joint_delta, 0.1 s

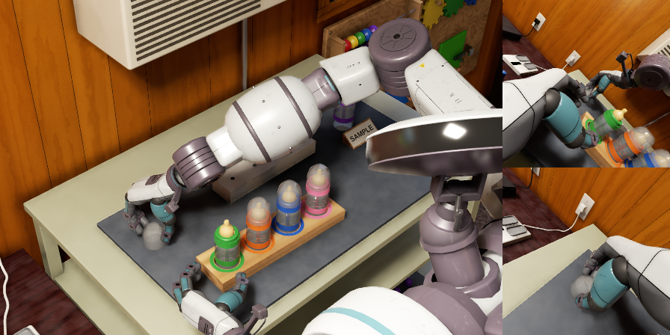R joints 125 25 -115 95 53 -48 72, 810 41 51, 0 0 -100, 95 32 0, 43, tips 22 24 153, 30 87 155, 6 87 154. L joints 38 46 -51 135 -35 -53 153, 585 44 93, 59 -78 -22, -80 -60 1, 69, tips 21 -13 153, 30 -102 155, 6 -103 155. Torso joints 388. Base. Camera -217 691 1269, 56 -51 -66, -67 -74 1

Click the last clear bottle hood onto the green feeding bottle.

R500500500500500500500484t500506499i500497499m500499500 L500500500500500500500501t500500500i500500500m500500500 B500500500
